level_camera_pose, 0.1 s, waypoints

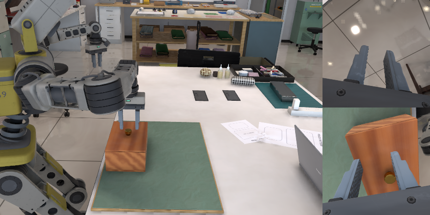R -100 504 961, 1 100 1, -100 1 -1, 44. L -348 490 1657, 0 100 0, -72 0 -70, 25. Base. Camera 693, 1 41 91, 100 -3 0
R475626490501600501400501499044 L413622664500600500428500430025 B500500500

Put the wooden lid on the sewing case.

R476622484501600500400501499044 L413622665500600500429500429025
